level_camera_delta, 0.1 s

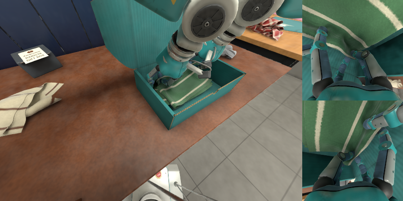R 158 227 348, -21 92 34, -32 -40 86, 0, tips 0 -1 123, 75 0 122, 0 13 121, -33 0 124. L 36 229 271, -22 92 33, 33 38 -86, 0, tips 0 2 121, 76 0 122, 0 -12 121, -33 0 123. Base. Head 0 52. Camera 286, 0 79 61, 100 0 0

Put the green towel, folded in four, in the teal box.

R495507507503500502499t500515490i500500500m500481488r500500500 L495507507504500502501t500488492i500500500m500518489r500500500 B500500500
